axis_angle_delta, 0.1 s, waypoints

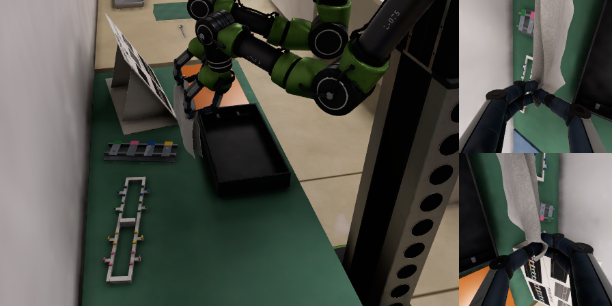R 438 -357 221, 56 -1 -83, 83 -2 56, 0, tips 0 3 141, 12 14 144, -12 14 145. L 444 -178 221, 56 -1 -83, -83 2 -56, 0, tips 0 6 140, 12 -5 144, -12 -6 144. Base. Camera 589 844 864, -19 -78 -60, -97 23 0

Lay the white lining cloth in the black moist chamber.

right position: -2.7 0.1 -4.8; rotation: 0.06 1.00 0.00 7.7; gripper: 0.1; thumb: 0.0 2.3 -1.7; index: 0.0 -2.1 -0.9; middle: 0.0 -2.0 -0.9
left position: -2.7 0.1 -4.9; rotation: 0.00 1.00 0.00 7.4; thumb: 0.0 -1.9 -1.1; index: 0.0 1.9 -1.0; middle: 0.0 1.8 -0.9
base: 0.0 0.0 0.0
